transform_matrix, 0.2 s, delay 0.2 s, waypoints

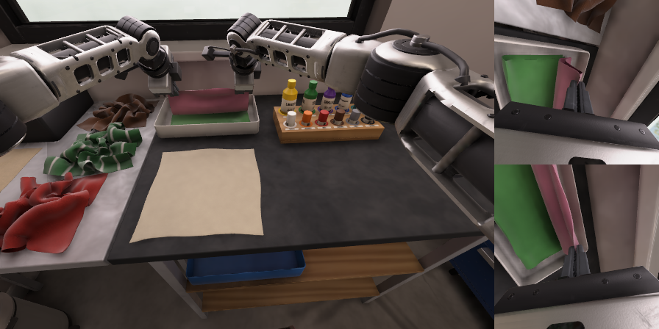R 713 -76 98, 61 -1 -79, 79 -5 61, 2. L 727 123 97, 61 -6 -79, 79 -6 61, 2. Base. Head -8 45. Camera 121 -11 368, 70 -10 -71, -14 -99 0
right matrix: 0.047 0.791 0.609 0.713 0.999 -0.053 -0.007 -0.076 0.027 0.609 -0.793 0.098; gripper: 0.002
left matrix: 0.082 0.787 0.611 0.727 0.996 -0.055 -0.063 0.123 -0.016 0.614 -0.789 0.097; gripper: 0.002
base: 0.000 0.000 0.000
head: -0.138 0.786

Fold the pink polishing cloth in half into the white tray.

right matrix: 0.049 0.823 0.565 0.693 0.998 -0.056 -0.004 -0.073 0.028 0.565 -0.825 0.078; gripper: 0.003
left matrix: 0.082 0.824 0.561 0.707 0.996 -0.058 -0.061 0.126 -0.018 0.564 -0.825 0.077; gripper: 0.003
